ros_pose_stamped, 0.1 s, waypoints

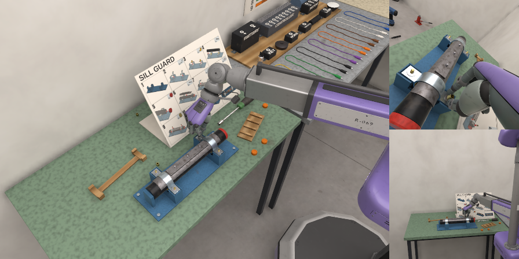R 671 269 82, 0 0 -100, 6 100 0, 0, tips 11 39 123, 22 57 122, 6 36 81, -8 31 74, -17 31 64. Base. Camera 198 811 929, 45 -48 -75, -75 -66 -2
pose: {position: {x: 0.6708, y: 0.2688, z: 0.0823}, orientation: {x: -0.031, y: -1.000, z: -0.002, w: 0.002}}
gripper: {position: 0.0000}
thumb: {thumb_x: 0.0105, thumb_y: 0.0390, thumb_z: 0.1233}
index: {index_x: 0.0221, index_y: 0.0565, index_z: 0.1216}
middle: {middle_x: 0.0061, middle_y: 0.0365, middle_z: 0.0808}
ring: {ring_x: -0.0080, ring_y: 0.0309, ring_z: 0.0742}
little: {little_x: -0.0175, little_y: 0.0313, little_z: 0.0643}
base: {forward: 0.0000, left: 0.0000, turn_left: 0.000}

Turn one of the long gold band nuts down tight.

pose: {position: {x: 0.6706, y: 0.2682, z: 0.0824}, orientation: {x: -0.027, y: -1.000, z: -0.009, w: 0.001}}
gripper: {position: 0.0010}
thumb: {thumb_x: 0.0175, thumb_y: 0.0500, thumb_z: 0.1183}
index: {index_x: 0.0194, index_y: 0.0514, index_z: 0.1195}
middle: {middle_x: 0.0066, middle_y: 0.0340, middle_z: 0.0787}
ring: {ring_x: -0.0080, ring_y: 0.0310, ring_z: 0.0742}
little: {little_x: -0.0172, little_y: 0.0310, little_z: 0.0637}
base: {forward: 0.0002, left: 0.0000, turn_left: 0.000}
